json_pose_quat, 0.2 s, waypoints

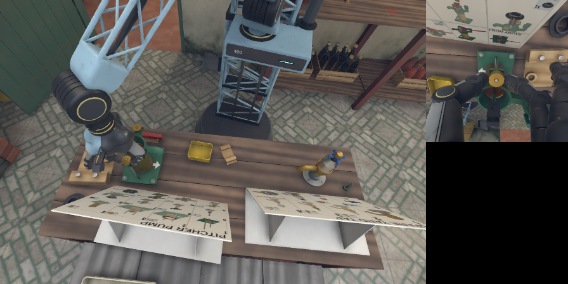R 753 -287 180, 0 -1 -100, 20 -98 1, 26, tips 0 -27 176, 30 100 174, 0 22 178, -30 101 174. Base. Camera 964 27 780, -50 -10 -86, -27 96 5
{"arm": {"position": [0.753, -0.287, 0.180], "rotation": [0.004, 0.995, 0.102, 0.001], "gripper": 0.026, "thumb": [0.000, -0.027, 0.176], "index": [0.030, 0.100, 0.174], "middle": [0.000, 0.022, 0.178], "ring": [-0.030, 0.101, 0.174]}, "base": [0.000, 0.000, 0.000]}

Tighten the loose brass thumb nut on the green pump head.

{"arm": {"position": [0.752, -0.286, 0.180], "rotation": [0.004, 0.995, 0.104, 0.001], "gripper": 0.035, "thumb": [0.000, -0.031, 0.175], "index": [0.030, 0.101, 0.174], "middle": [0.000, 0.027, 0.177], "ring": [-0.030, 0.101, 0.173]}}
